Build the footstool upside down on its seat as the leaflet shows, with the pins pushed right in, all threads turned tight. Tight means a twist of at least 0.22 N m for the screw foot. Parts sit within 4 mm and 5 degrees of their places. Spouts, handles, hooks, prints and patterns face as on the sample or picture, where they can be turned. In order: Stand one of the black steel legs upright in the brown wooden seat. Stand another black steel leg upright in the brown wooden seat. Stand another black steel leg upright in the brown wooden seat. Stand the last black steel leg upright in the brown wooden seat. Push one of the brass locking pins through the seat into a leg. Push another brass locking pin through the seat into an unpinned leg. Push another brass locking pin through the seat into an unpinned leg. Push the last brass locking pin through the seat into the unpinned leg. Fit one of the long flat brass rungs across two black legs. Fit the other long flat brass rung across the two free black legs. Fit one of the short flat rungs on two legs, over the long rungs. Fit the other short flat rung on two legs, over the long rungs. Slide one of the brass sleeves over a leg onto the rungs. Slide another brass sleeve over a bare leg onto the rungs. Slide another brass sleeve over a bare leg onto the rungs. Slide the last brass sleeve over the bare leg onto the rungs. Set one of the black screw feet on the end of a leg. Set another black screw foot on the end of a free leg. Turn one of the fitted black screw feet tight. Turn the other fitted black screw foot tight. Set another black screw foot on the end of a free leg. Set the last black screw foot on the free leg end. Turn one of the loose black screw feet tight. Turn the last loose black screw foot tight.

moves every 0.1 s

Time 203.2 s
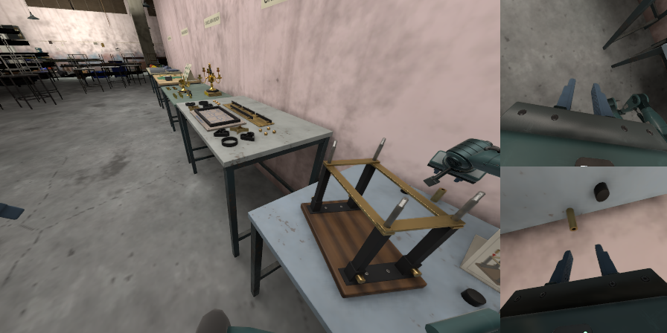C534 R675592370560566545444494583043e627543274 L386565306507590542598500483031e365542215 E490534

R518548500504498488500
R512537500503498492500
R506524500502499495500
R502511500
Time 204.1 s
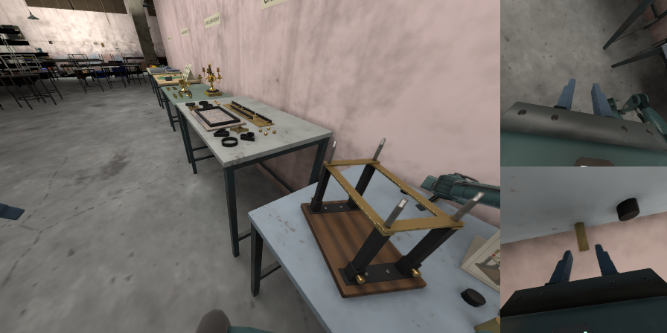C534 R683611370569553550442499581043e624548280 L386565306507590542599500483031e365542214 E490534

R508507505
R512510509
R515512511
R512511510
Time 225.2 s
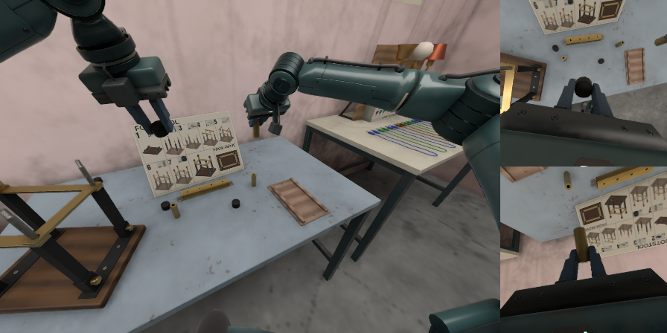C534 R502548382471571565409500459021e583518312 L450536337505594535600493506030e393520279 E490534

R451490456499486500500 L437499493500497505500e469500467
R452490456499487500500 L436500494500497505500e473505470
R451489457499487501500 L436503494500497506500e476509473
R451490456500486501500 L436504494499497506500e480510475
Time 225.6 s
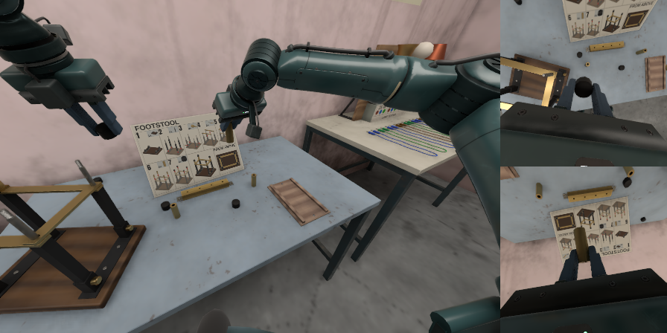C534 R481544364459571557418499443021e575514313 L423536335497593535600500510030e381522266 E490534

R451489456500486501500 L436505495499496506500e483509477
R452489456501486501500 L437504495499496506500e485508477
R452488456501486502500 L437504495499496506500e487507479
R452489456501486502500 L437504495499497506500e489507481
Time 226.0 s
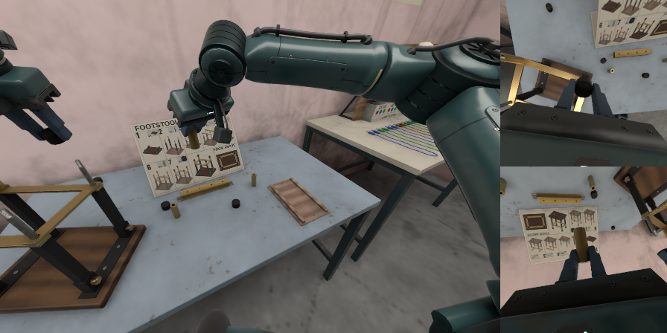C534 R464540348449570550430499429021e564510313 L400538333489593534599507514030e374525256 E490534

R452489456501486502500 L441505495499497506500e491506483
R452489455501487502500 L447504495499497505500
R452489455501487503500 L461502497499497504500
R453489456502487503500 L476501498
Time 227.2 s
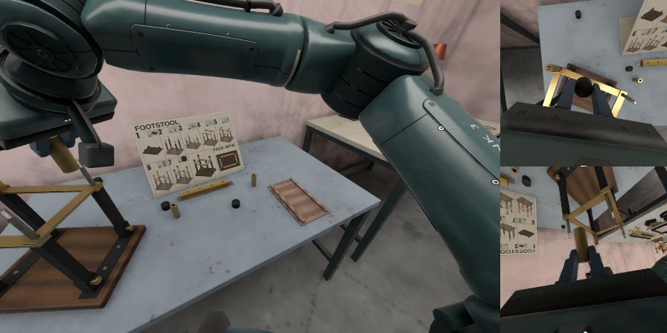C534 R423531311429564528463499407021e535507309 L372540331479593531597516519030e371528250 E490534

hold
B502503504
B506509510
B510515517
L498501500500500500500 B514521523
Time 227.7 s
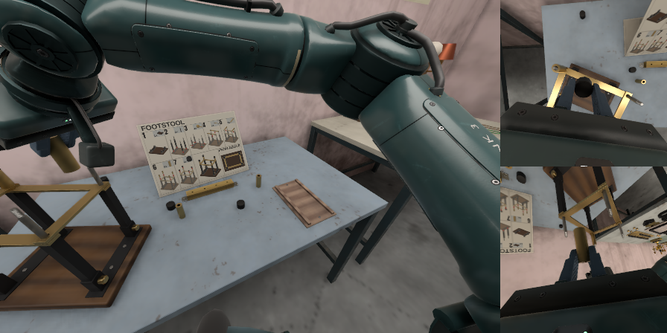C534 R423531311429564528462499407021e535507309 L372540331479593531597516519030e371528250 E490534

B517526529
B520531535
B522535539
B523537541
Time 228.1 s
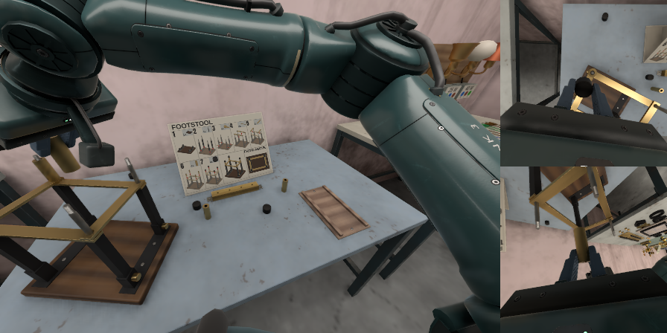C534 R423531311429564528462499407021e531507310 L372540331479593531597516519030e368528249 E490534

B524538542
B524538542
B523537541
B522534538
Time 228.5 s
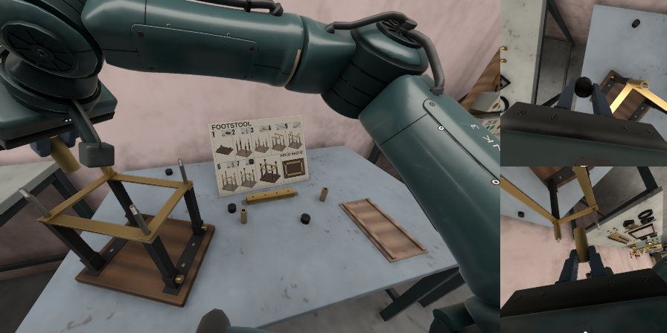C534 R423531311429564528462499407021e531507310 L372540331479593531597516519030e369528249 E490534

B520530534
B517526529
B513521524
B509515517
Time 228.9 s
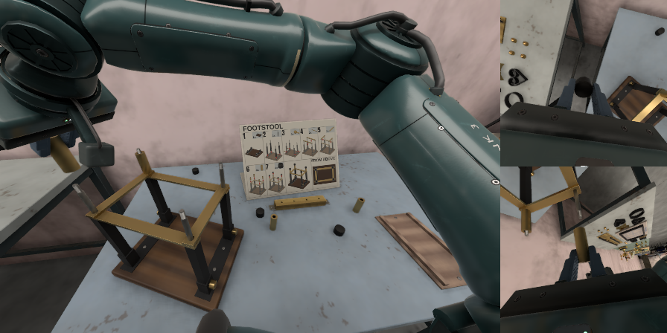C534 R423531311429564528462499407021e535507309 L372540331479593531597516519030e371528250 E490534

L501499500 B506509510
hold
hold
hold
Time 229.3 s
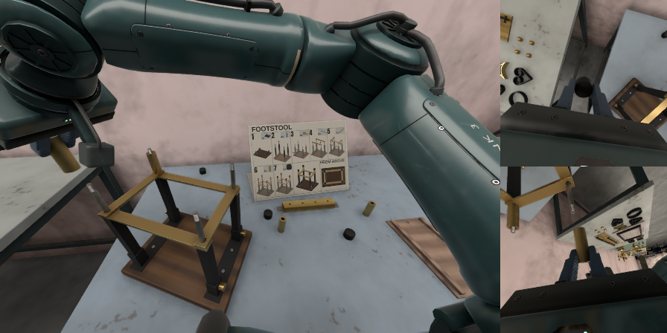C534 R423531311429564528462499407021e535507308 L372540331479593531597516519030e371528250 E490534

hold
hold
R500501501500503500500
R501503502500506500500
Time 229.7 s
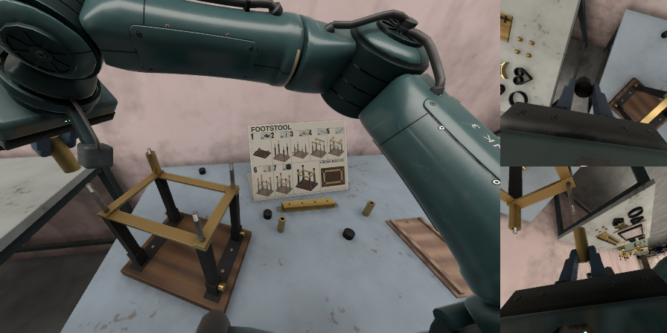C534 R423531311429564529461499408021e534506308 L372540331479593531597516519030e371528250 E490534

R502510503500508500500
R502515503500509501500
R501516502501507501500
R500512501
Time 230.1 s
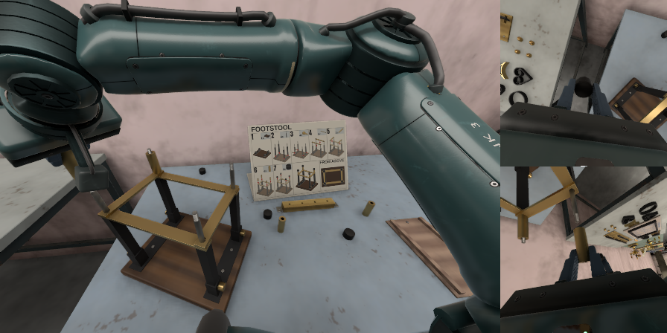C534 R423537312433564538450499413021e533506308 L372540331479593531597516519030e371528250 E490534

R500506500
hold
R501500500
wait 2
R501502500500500499500
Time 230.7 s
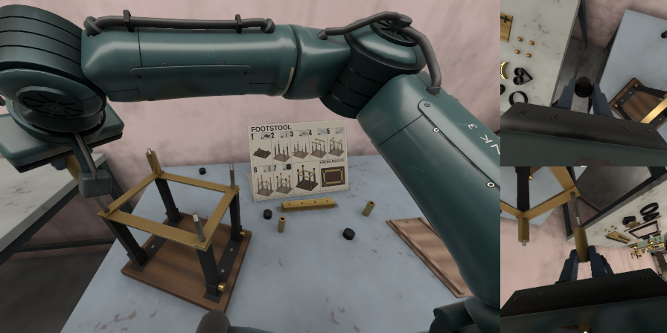C534 R424538312433564538450499413021e533506308 L372540331479593531597516519030e371528250 E490534

R501506499
R501509499
R501510499
R501511500
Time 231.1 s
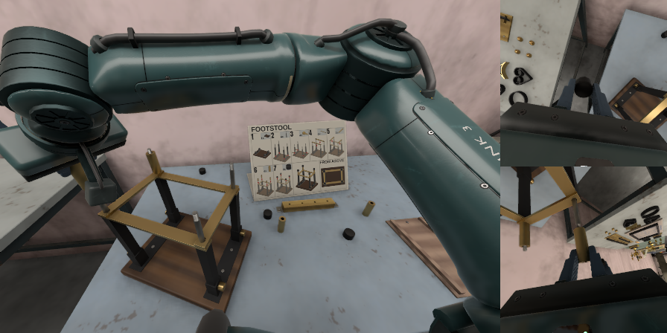C534 R424542312433564538450500413021e533507308 L372540331479593531597516519030e371528250 E490534

R500514500
R500520500
R500525499e498507503
R500527499e498509504
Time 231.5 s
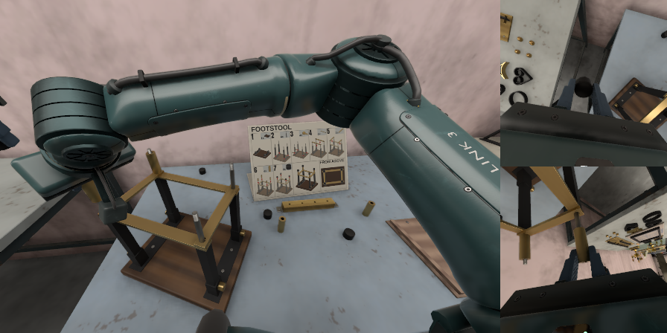C534 R424551312433564538450500413021e533510310 L372540331479593531597516519030e371528250 E490534

R500525500e498509504
R500520500e498508503
R500512500e499505502
R501505499e500502501
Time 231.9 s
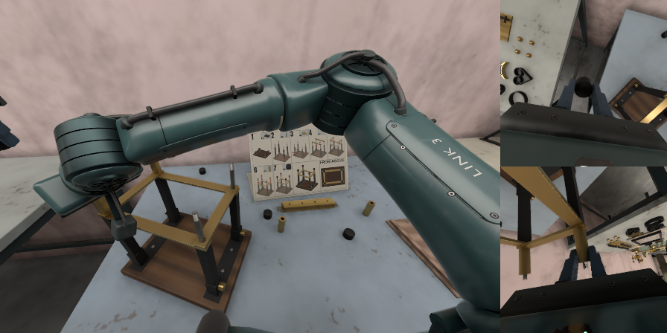C534 R424558312433564538450500413021e532513311 L372540331479593531597516519030e371528250 E490534

hold
hold
hold
R500501500499500500515
hold
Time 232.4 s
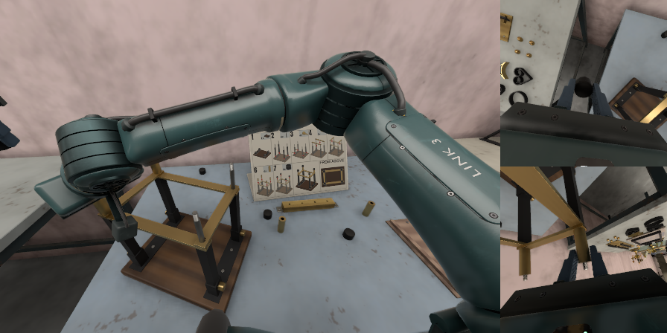C534 R424559312433564538450499413024e532513311 L372540331479593531597516519030e371528250 E490534

R500500501500500500500
hold
R500500500
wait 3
R500492500
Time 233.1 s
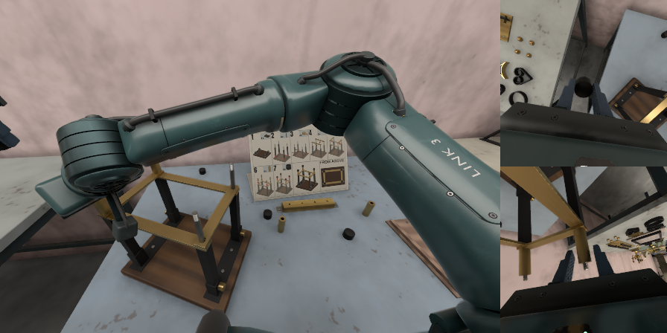C534 R424559312433564538450499413036e532514311 L372540331479593531597516519030e371528250 E490534

R500483500
R504468501498501500500
R511460501495504500508
R531467502488510499500
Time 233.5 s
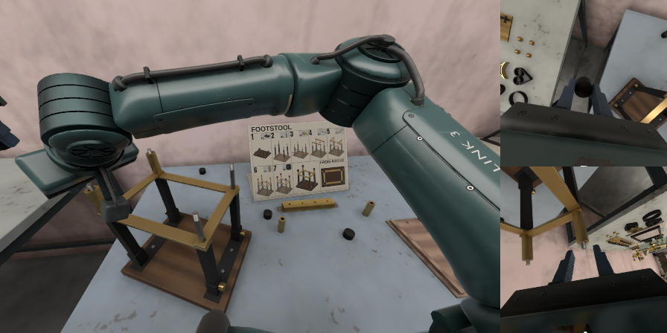C534 R426547312434565537448497414039e535509310 L372540331479593531597516519030e371528250 E490534

R551482502480516498500e539489503
R564492503476521498500
R567496502476523498500
R567499502477524497500
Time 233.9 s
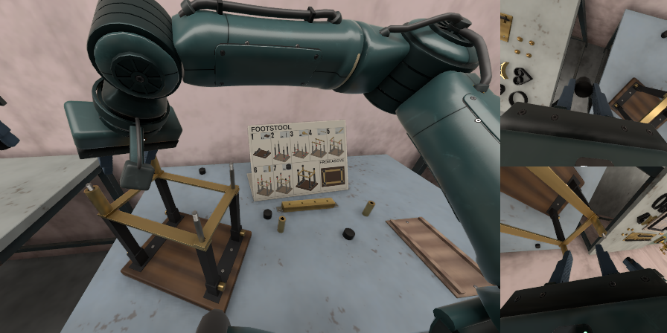C534 R449542313445577531428475435044e552506311 L372540331479593531597516519030e371528250 E490534

R567500503478525496500e548500498
R567503505479525495500e548501495
R567506507481524495500e548504493
R566510510483524495500e548508491
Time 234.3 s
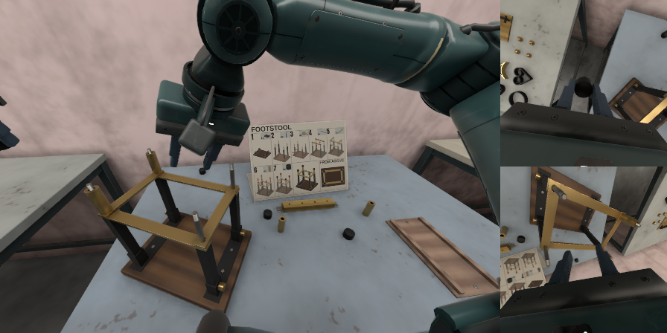C534 R477542315458588524410465472044e573507310 L372540331479593531597516519030e371528250 E490534

R565513511485523495500e548512489
R563518513487522496500e546516488
R561521515489520496500e545518486
R560525517490519496500
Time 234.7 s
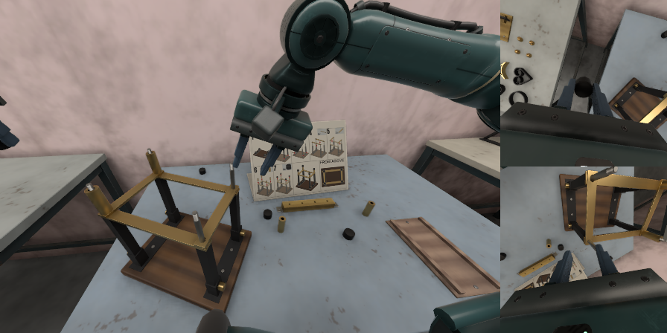C534 R502549320469594517406468507044e592513305 L372540331479593531597516519030e371528250 E490534

R558527518492517497500
R555529519493516497500
R554530520494515497500e533521479
R554531520494515497500
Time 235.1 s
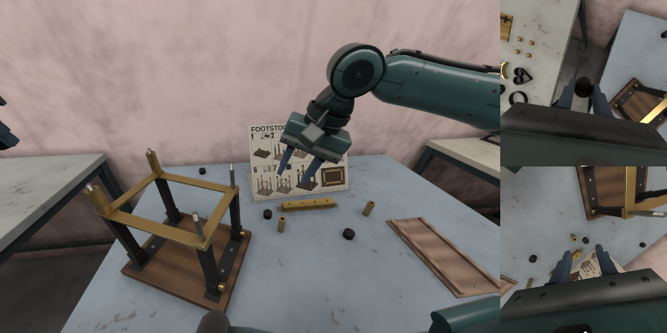C534 R526561327476596513409473532044e608523297 L372540331479593531597516519030e371528250 E490534

R554530520494515497500
R554530520494516497500
R554530520495516497500
R554530520496515497500
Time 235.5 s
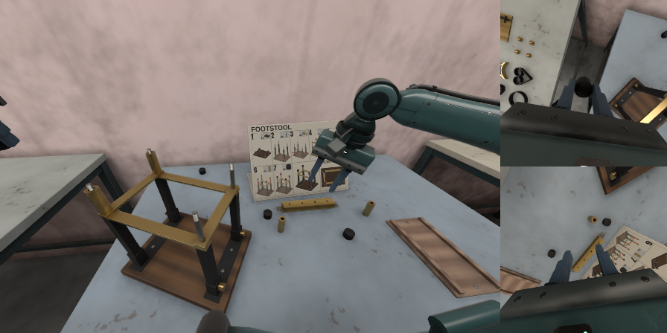C534 R548573336482598510418480554044e618532288 L372540331479593531597516519030e371528250 E490534

R554530520496515496500
R554530520496516496500e509509487
R553530520496516496500e508507488
R553529520496515497500e505506492
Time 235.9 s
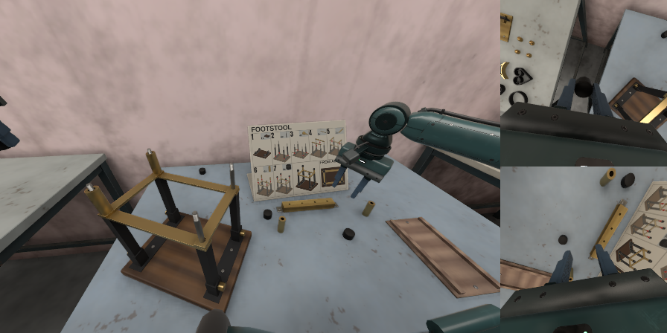C534 R570586344489599507432487572044e622537282 L372540331479593531597516519030e371528250 E490534

R553530520496515496500
R553529520497515496500
R553529519497515496500
R550527518498515496500
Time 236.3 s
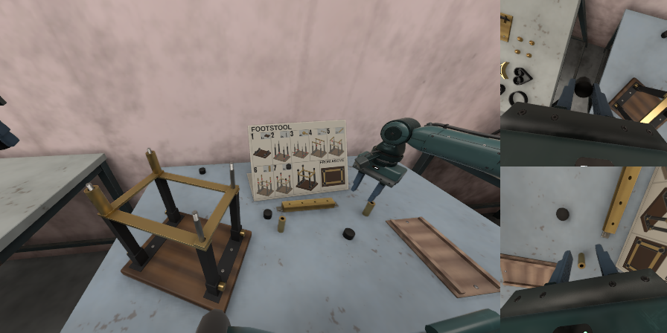C534 R593598352494600503448495585044e623540281 L372539331479593531597516519030e371528250 E490534

R543524517498513496500
R531517512499509497500
R519511508500506498500
R509505504
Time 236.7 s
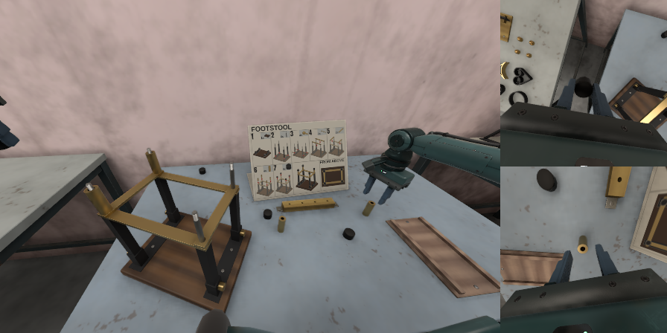C534 R607606357498600501461499592044e621542284 L372539331479593531597516519030e371528250 E490534

hold
hold
hold
hold
